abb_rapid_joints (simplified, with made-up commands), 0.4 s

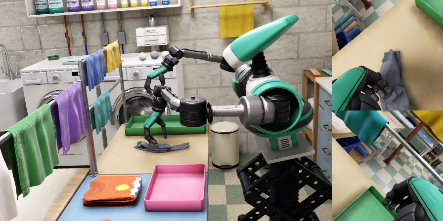R joints 143 78 -114 111 89 -66 24, 527 -319 209, 8 2 -100, 98 18 8, 31, tips 15 24 124, 21 70 125, 4 70 126, -13 70 122, -28 72 110. L joints 104 11 -90 84 77 -85 72, 507 -73 57, -35 1 -94, -94 2 35, 36, tips 15 -22 124, 21 -73 125, 4 -72 125, -13 -73 121, -28 -75 109. Torso joints 201. Base. Camera 369 1550 675, 6 -96 -29, -100 -4 -8
T_ROB_R: MoveAbsJ [143.4,78.5,-113.5,110.9,89.1,-66.0,23.6], v10, fine, tool0;
T_ROB_R: g_MoveTo 30.7;
T_ROB_R: Set_thumb [14.9,24.0,124.4];
T_ROB_R: Set_index [20.9,69.5,125.2];
T_ROB_R: Set_middle [4.1,69.8,125.6];
T_ROB_R: Set_ring [-12.7,70.3,121.9];
T_ROB_R: Set_little [-27.8,72.1,109.6];
T_ROB_L: MoveAbsJ [103.5,11.0,-90.4,84.2,77.1,-85.4,72.3], v10, fine, tool0;
T_ROB_L: g_MoveTo 35.6;
T_ROB_L: Set_thumb [15.2,-21.6,124.2];
T_ROB_L: Set_index [20.7,-72.5,124.8];
T_ROB_L: Set_middle [3.9,-71.9,125.3];
T_ROB_L: Set_ring [-12.6,-72.6,121.4];
T_ROB_L: Set_little [-27.8,-74.9,109.1];
Set_torso [200.6];
Set_base [0.0,0.0,0.0];

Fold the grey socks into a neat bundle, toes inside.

T_ROB_R: MoveAbsJ [143.4,78.4,-113.5,110.8,89.1,-65.9,23.6], v10, fine, tool0;
T_ROB_R: Set_index [20.7,70.2,125.7];
T_ROB_R: Set_middle [4.0,70.2,124.9];
T_ROB_R: Set_ring [-12.7,70.4,121.9];
T_ROB_R: Set_little [-28.2,71.4,109.1];
T_ROB_L: MoveAbsJ [106.8,12.3,-91.6,91.3,74.0,-86.1,81.2], v80, fine, tool0;
T_ROB_L: g_MoveTo 35.8;
T_ROB_L: Set_thumb [15.4,-21.0,124.4];
T_ROB_L: Set_index [20.5,-73.0,125.0];
T_ROB_L: Set_middle [4.0,-71.6,125.5];
T_ROB_L: Set_ring [-12.5,-72.0,121.7];
T_ROB_L: Set_little [-27.7,-75.0,109.1];
Set_base [0.0,-0.1,0.0];
